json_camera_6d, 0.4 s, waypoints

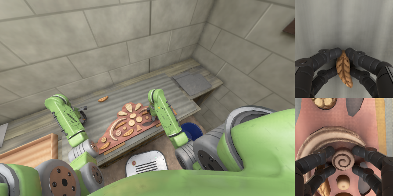R 48 134 735, 0 56 83, 27 80 -54, 27, tips 19 -22 146, 18 21 145, -18 21 145, -18 -23 146. L -481 167 733, 0 56 83, 45 74 -50, 4, tips 19 9 146, 18 -11 146, -18 -17 146, -18 17 146. Base. Camera 732, 0 -56 -83
{"right": {"position": [0.048, 0.134, 0.735], "rotation": [0.964, -0.219, 0.151, 0.266, 0.799, -0.539], "gripper": 0.027, "thumb": [0.019, -0.022, 0.146], "index": [0.018, 0.021, 0.145], "middle": [-0.018, 0.021, 0.145], "ring": [-0.018, -0.023, 0.146]}, "left": {"position": [-0.481, 0.167, 0.733], "rotation": [0.893, -0.371, 0.255, 0.450, 0.740, -0.501], "gripper": 0.004, "thumb": [0.019, 0.009, 0.146], "index": [0.018, -0.011, 0.146], "middle": [-0.018, -0.017, 0.146], "ring": [-0.018, 0.017, 0.146]}, "base": [0.000, 0.000, 0.000]}

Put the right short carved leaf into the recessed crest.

{"right": {"position": [0.048, 0.110, 0.701], "rotation": [0.964, -0.220, 0.151, 0.266, 0.798, -0.540], "gripper": 0.031, "thumb": [0.019, -0.024, 0.147], "index": [0.018, 0.023, 0.145], "middle": [-0.018, 0.023, 0.146], "ring": [-0.018, -0.026, 0.147]}, "left": {"position": [-0.482, 0.149, 0.707], "rotation": [0.893, -0.371, 0.255, 0.450, 0.740, -0.501], "gripper": 0.000, "thumb": [0.019, 0.002, 0.143], "index": [0.018, -0.001, 0.142], "middle": [-0.018, -0.004, 0.141], "ring": [-0.018, 0.004, 0.142]}, "base": [0.000, 0.000, 0.000]}
